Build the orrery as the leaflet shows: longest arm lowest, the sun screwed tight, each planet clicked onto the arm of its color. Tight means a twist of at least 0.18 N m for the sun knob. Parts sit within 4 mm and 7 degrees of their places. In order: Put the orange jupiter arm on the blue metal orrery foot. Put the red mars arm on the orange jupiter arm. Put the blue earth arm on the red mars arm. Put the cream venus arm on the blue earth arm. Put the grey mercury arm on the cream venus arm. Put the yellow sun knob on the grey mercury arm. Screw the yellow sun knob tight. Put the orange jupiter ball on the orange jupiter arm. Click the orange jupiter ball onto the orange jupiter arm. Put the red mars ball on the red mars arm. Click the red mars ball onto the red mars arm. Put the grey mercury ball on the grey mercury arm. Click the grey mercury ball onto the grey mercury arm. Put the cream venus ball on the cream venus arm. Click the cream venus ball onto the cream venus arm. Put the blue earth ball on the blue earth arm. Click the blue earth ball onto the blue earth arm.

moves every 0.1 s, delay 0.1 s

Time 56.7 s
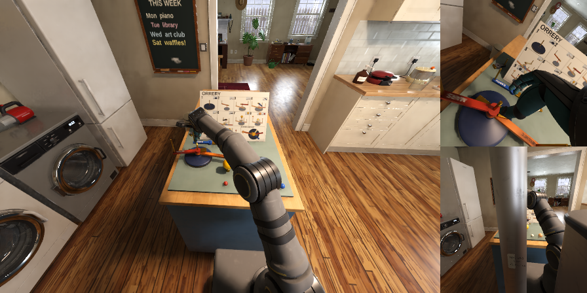C542 R470617394477597504516500599038t513514604i520564605m505565605e520573299 E503541

B513510500
B526520500
B537528500
B541530500
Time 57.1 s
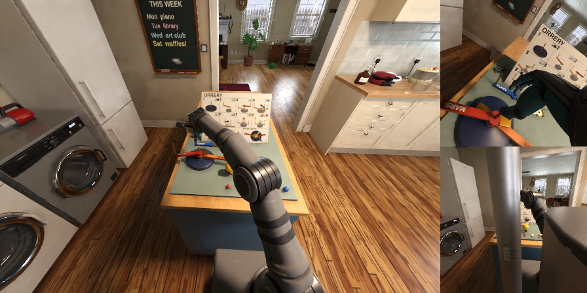C542 R470617395477597504516500599038t513514604i520564605m505565605e520573300 E503541

B537527500
R502498500 B526519499
B512509499
hold
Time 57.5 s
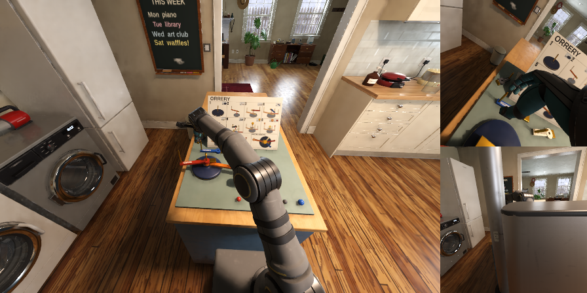C542 R470618394477597503516501599038t513514604i520564605m505565605e521573297 E503541

hold
hold
hold
hold
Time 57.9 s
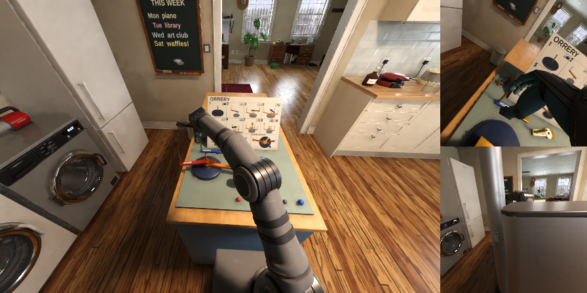C542 R470617395477597504516500599038t513514604i520564605m505565605e520573299 E503541

hold
R509504502500502501500t500497500i500503500m500503500
R517510504500504501500
R532520508501507502500m500502500
R545529511501509503500t500499500
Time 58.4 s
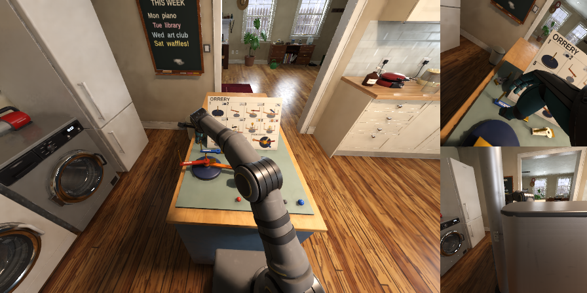C542 R472619395476597504518500598043t513512604i520566605m505568605e521573299 E503541

R555535513502511504500
R560540514501512505500
R558542514501513505500
R552542514501512504500
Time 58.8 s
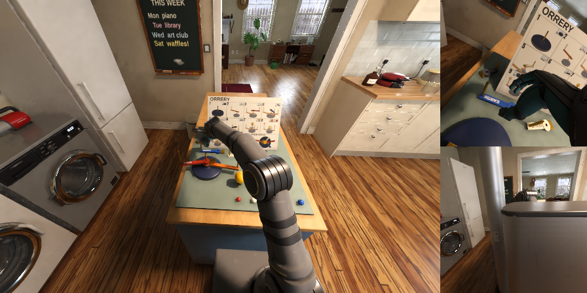C542 R487629399473596508529500596043t513511604i520567605m505568605e525571299 E503541

R536539511
R520533508501505501500
R509523504
hold
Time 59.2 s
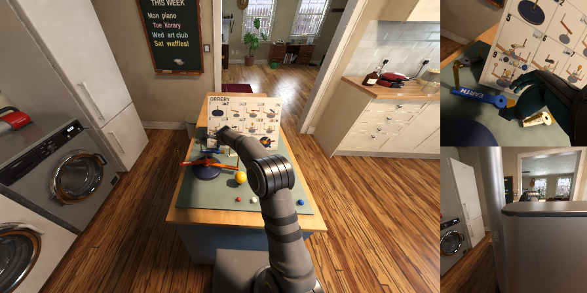C542 R498641403471595511537500593043t513511604i520567605m505568605e528572301 E503541

R501505501
hold
R500500500
hold
hold
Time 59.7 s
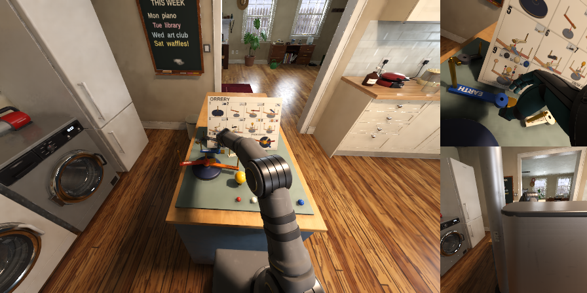C542 R498643403472595512538500593043t513511604i520567605m505568605e527573302 E503541

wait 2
R499504502t500501500m500499500
R497508505500501500500
R496513506500502500500
R496515506
R497516504
